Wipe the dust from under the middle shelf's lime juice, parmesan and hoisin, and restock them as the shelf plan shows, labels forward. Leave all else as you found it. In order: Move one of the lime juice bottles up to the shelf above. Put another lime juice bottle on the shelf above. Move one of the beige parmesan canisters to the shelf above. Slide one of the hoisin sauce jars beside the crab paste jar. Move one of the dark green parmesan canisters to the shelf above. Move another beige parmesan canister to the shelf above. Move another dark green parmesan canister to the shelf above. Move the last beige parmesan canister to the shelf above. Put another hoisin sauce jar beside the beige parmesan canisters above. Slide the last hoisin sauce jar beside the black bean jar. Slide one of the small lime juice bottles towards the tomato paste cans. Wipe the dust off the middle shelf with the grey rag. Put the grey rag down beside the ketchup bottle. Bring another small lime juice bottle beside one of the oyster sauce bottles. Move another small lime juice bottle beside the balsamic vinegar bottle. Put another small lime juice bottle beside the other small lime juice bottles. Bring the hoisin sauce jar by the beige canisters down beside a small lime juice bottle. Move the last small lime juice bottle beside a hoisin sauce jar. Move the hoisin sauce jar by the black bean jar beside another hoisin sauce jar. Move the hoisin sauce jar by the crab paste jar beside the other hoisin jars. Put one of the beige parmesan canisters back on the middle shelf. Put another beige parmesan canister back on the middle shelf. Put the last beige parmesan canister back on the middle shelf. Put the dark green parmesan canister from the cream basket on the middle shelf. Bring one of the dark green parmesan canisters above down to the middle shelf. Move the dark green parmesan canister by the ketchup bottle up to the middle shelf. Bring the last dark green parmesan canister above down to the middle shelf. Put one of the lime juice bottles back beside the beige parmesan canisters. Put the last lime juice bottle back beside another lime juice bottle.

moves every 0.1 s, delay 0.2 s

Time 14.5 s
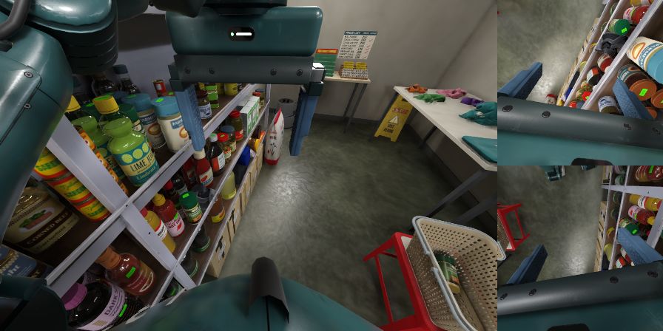C541 R500532295501600501400500508110e573491288 L487532369500600501400500508110e456499304 E505541

hold
B501499501
B502497502
B504494503
B507491505
B510488508
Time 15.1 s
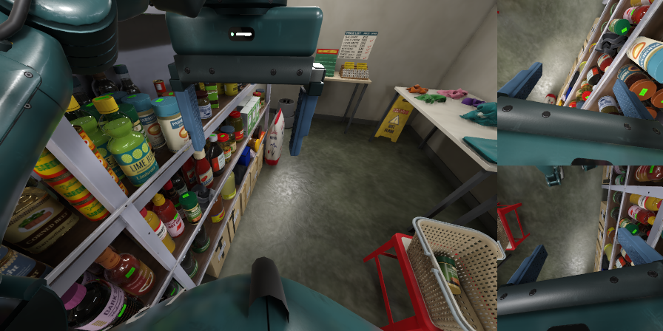C541 R501532295501600501400501508110e574491288 L487532369500600501400500508110e456499304 E505541

B512485510
B513482511
B515480512
B517477514
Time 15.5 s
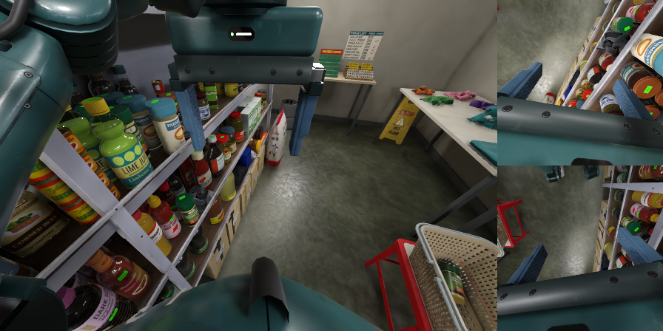C541 R501532295501600501400501508110e573491288 L487532369500600501400500508110e456499304 E505541

B520475516
B521473517
B523471518
B524469520
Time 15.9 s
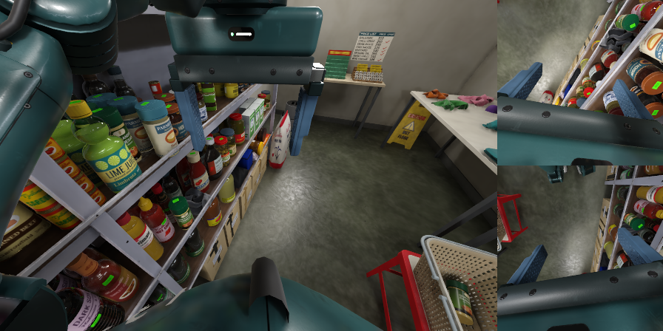C541 R500532295501600501400500508110e572491286 L487532369500600501400500508110e455499303 E505541

B525467521
B526466521
B528465522
B529464523
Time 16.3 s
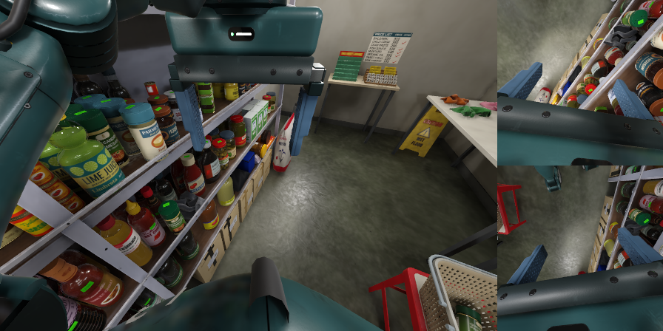C541 R500532295501600501400500508110e573491288 L487532369500600501400500508110e456499304 E505541

B529463523
B529463524
B530462524
B530462524
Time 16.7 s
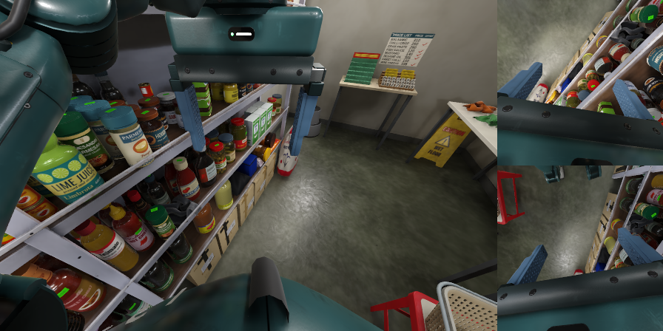C541 R500532295500600501400500508110e573491288 L487532369500600501400500508110e456499304 E505541

B529462524
B529463524
B529463523
B528464522
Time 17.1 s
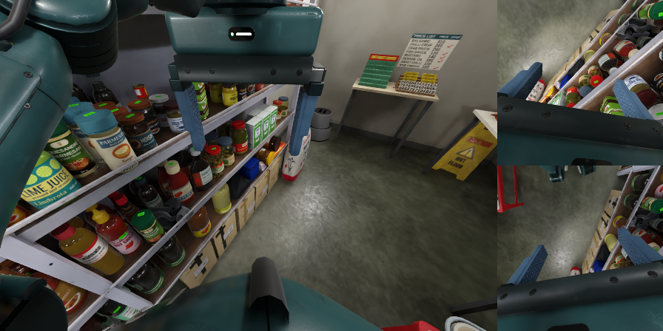C541 R500532295500600501400500508110e573491288 L487532369500600501400500508110e456499304 E505541

B527465522
B527467521
B525468520
B524469519
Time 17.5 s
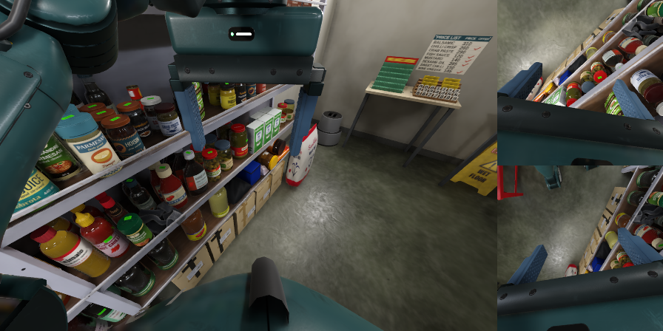C541 R500532295500600501400500508110e572491286 L487532369500600501400500508110e455499303 E505541

B522471518
B521474517
B519476516
B517478514
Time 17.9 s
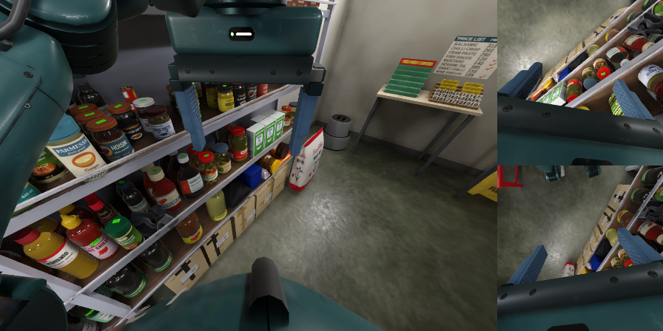C541 R500532295500600501400500508110e573491288 L487532369500600501400500508110e456499304 E505541

B515480512
B513483510
B510486509
B508489507
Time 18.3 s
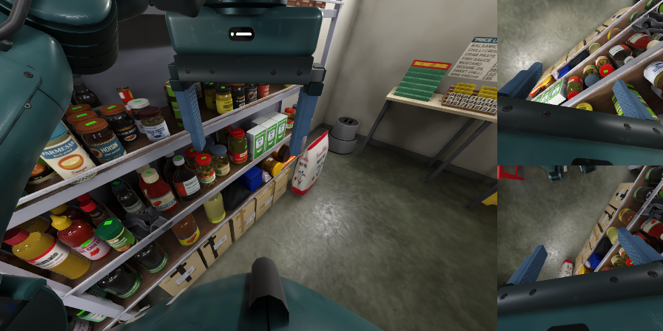C541 R500532295500600501400500508110e573491288 L487532369500600501400500508110e456499304 E505541

B506492505
B504495503
B502497502
hold
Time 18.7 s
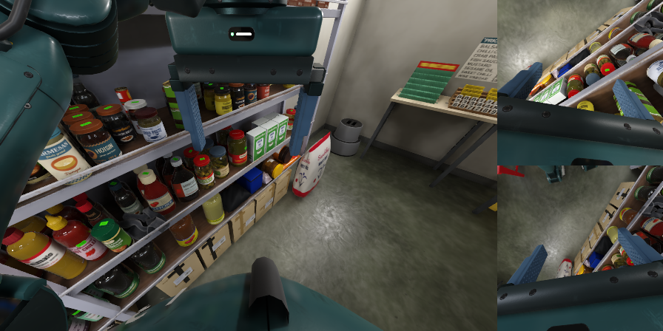C541 R500532295500600501400500508110e573491288 L487532369500600501400500508110e456499304 E505541

hold
hold
hold
hold
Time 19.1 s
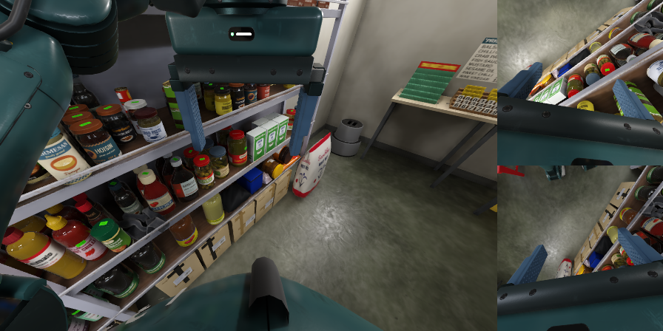C541 R500532295500600501400500508110e573491288 L487532369500600501400500508110e456499304 E505541

Re501490490
Re501477478
Re499472472
R500500500e496473470
R500500501e494476469
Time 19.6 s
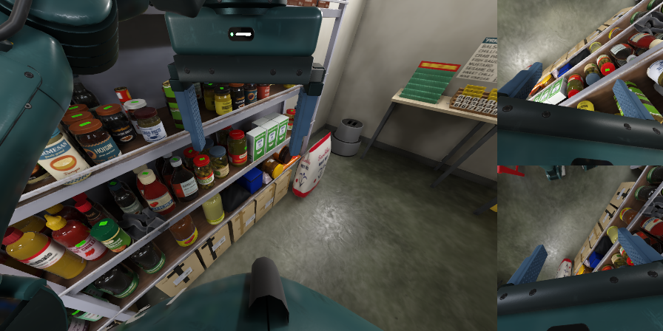C541 R500532295501600500400501508110e573483280 L487532369500600501400500508110e456499304 E505541

Re491477469
Re489479468
R500500500e486481468
R501500501e484483468
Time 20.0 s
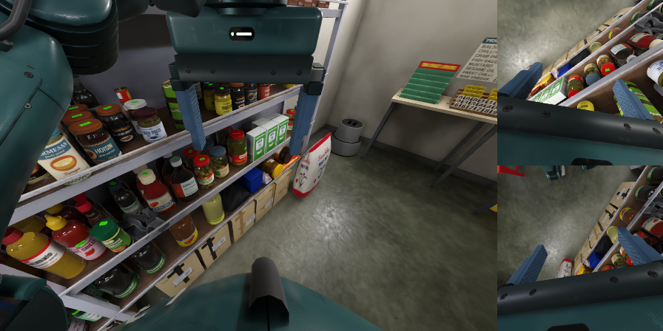C541 R500532295500600500400500508110e569473266 L487532369500600501400500508110e456499304 E505541

R501500501501501500500e482485468
Re479488469
R499501501500500501490e480492475 L501502501500499500480
R493505506500501504500e492498496 L505510504501497498500
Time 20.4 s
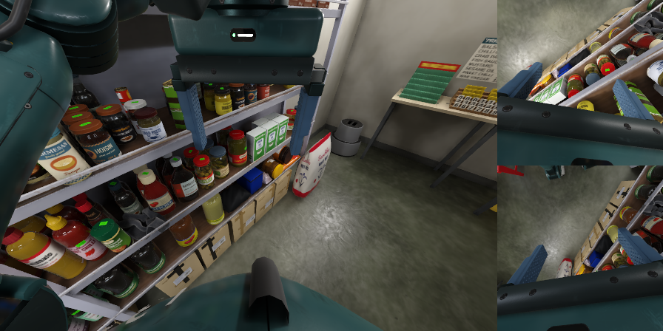C541 R501532295501600501400500509110e561467252 L487532369500600501400500508110e456499304 E505541

R486511511500503507500e504505517 L511520509501494496500e494508506
R479518517499504512500e510511532 L517531515502491494500e495515510
R472523521499504516500e513516539 L521540519503488492500e495520511
R469523521499505518500e511519539 L524543517502486490500
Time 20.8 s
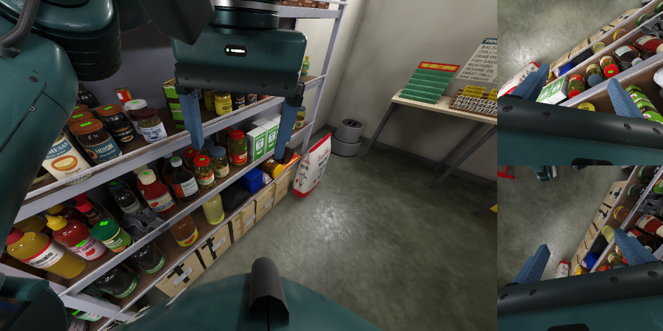C541 R495537299489599500401489512100e561468258 L492541373505600503400505499090e455503307 E505541

R469522520499506518500 L525543514501484489500
R470521519499506518500 L526542512501484488500
R471520519499506518500 L525541510501485488500
R473517518499506518500 L524539508500485488500
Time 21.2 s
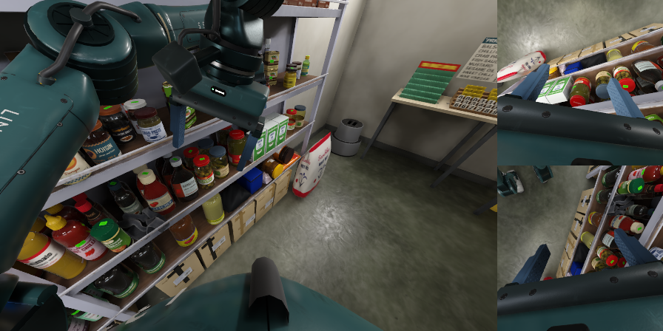C541 R481547308463593500409464520100e564476272 L502560379520598508405521477090e453512311 E505541

R474516517498506518500 L524537506499485488500
R475514516498506518500 L522534504498485488500
R477512516498506518500e505522522 L521532502497486488500
R479511515498506518500 L519530501497486488500
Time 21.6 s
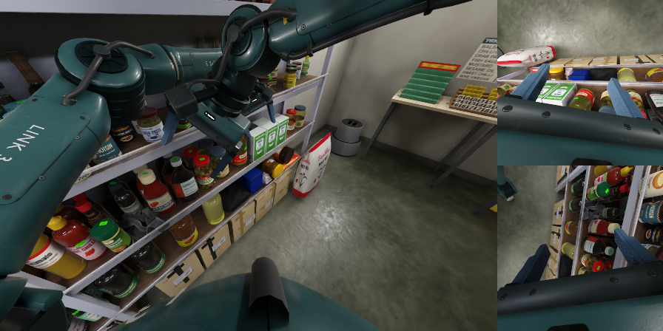C541 R469554316440580502424442530100e565485284 L513577382535593513418537456090e451520314 E505541

R483509513498506516500 L513521500498490492500
R491505507499504509500 L505508500499496497500
R498501502500501503500
hold
